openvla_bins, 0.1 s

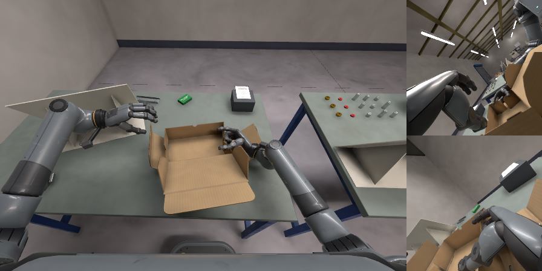R 79 14 729, -100 5 8, 2 -75 66, 57, tips 18 -5 123, 28 94 126, 6 43 75, -13 40 66. L -204 -39 600, 71 28 65, -67 57 48, 64, tips 17 -7 124, 27 -86 124, 6 -88 124, -16 -88 121. Base. Head 0 52. Camera 659, 0 -62 -79

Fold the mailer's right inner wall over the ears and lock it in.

128 128 128 128 128 128 154 128 128 128 128 128 128 128 128 128 128 128 128 111 133 130 128 122 118 166 128 130 128 128 128 128 128 130 128 128 129 128 128 128 128 128 128
